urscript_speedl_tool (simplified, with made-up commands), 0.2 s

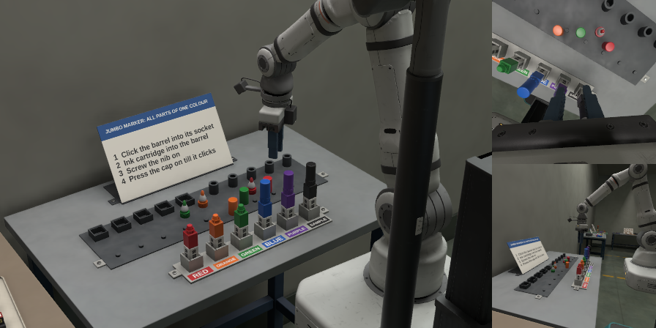R 62 857 1572, 0 100 0, 34 0 94, 27. Base. Camera 1036, 0 49 87, 100 1 0

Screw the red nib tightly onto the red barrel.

speedl(in_tool([0.090, 0.091, 0.078, 0.00, 0.01, -1.33]), a=5)
rq_move(176)
set_base([0.000, 0.000, 0.00])
